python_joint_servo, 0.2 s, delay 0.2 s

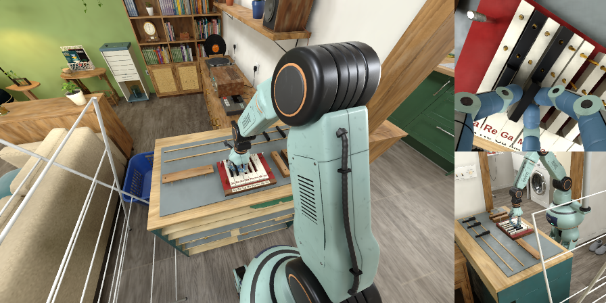R joints -4 27 116 2 29 92, 454 34 64, 7 2 -100, 1 -100 -2, 13, tips 0 -18 146, 10 8 145, -10 8 145. Torso joints 317. Base. Head -14 49. Camera 44 191 687, 64 -16 -75, -25 -97 0
arm.servo_j([-0.062, 0.475, 2.021, 0.033, 0.503, 1.598])
arm.gripper.move(0.013)
arm.move_thumb(0.000, -0.018, 0.146)
arm.move_index(0.010, 0.008, 0.145)
arm.move_middle(-0.010, 0.008, 0.145)
torso.move(0.317)
base.move(0.000, 0.000, 0.000)
head.move(-0.250, 0.851)

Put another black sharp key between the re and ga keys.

arm.servo_j([-0.062, 0.456, 2.020, 0.031, 0.522, 1.600])
arm.gripper.move(0.023)
arm.move_thumb(0.000, -0.019, 0.147)
arm.move_index(0.017, 0.010, 0.146)
arm.move_middle(-0.018, 0.010, 0.146)
